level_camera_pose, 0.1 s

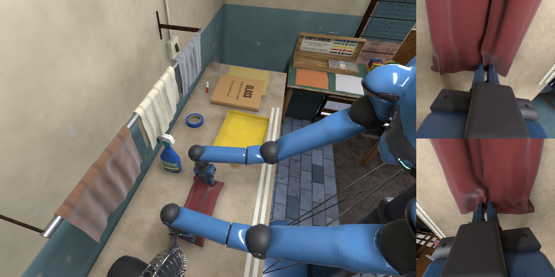R 1 987 581, 27 96 -7, -92 28 28, 11. L -83 987 302, 26 96 -8, 92 -27 -28, 11. Base. Camera 1845, -1 75 66, 100 1 0
R500747395527596493408528528011 L479747326526596492592473472011 B500500500

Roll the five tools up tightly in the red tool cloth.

R500746395526596493408527528011 L479746326526596492592473472011
